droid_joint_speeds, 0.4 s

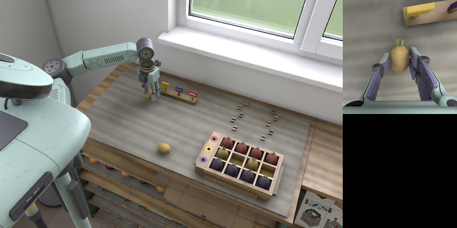R joints -46 102 79 100 79 96 -48, 735 -49 61, 7 -1 -100, -14 -99 0, 39. Torso joints 562. Base. Camera -210 -618 1014, 64 31 -70, 44 -90 0

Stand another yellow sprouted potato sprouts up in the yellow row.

[-0.01, 0.17, -0.08, 0.49, -0.20, -0.05, -1.10, 0.78, 0.000, 0.000, 0.000, 0.000]
